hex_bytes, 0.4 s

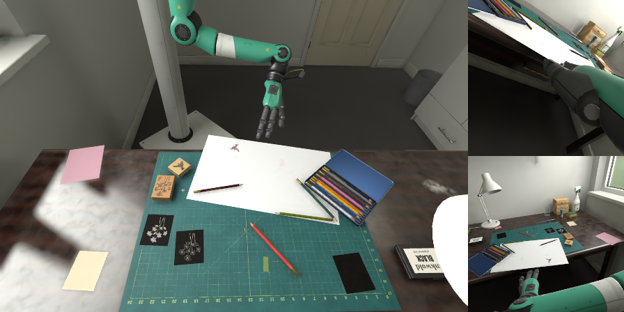R 161 630 704, -6 98 -17, -31 -18 -93, 35, tips 72 128 92, 38 177 119, 7 189 126. Camera 1341, 2 76 65, 100 -3 0

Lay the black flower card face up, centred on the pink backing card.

80592597F7DF802805B56800800800800800800800800800
